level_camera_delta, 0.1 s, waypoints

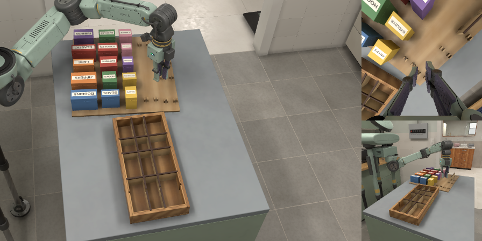R 19 1153 1178, 0 100 -1, 64 1 76, 18. Base. Camera 2136, 6 76 64, 100 -8 0

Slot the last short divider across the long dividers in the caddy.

R500500570501534499500 B500500500
